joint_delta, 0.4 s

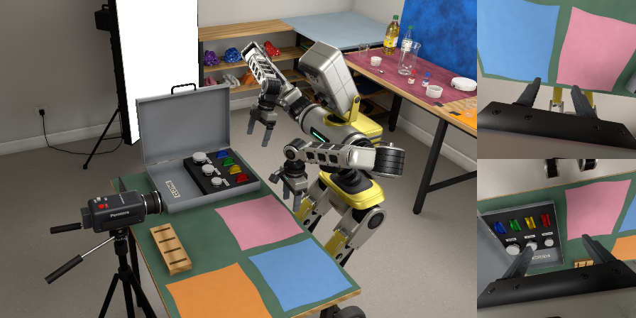R joints 149 47 -110 134 -58 80 -104, 293 -147 251, 24 2 -97, -6 100 1, 96. L joints 140 44 -126 125 -58 75 60, 332 170 176, -3 -1 -100, -8 -100 1, 60. Torso joints 315. Base. Camera 1070 1170 1130, -39 -74 -54, -89 45 3

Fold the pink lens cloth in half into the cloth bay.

R490414463471488467663497 L469494509481496497643500 T498 B500500500
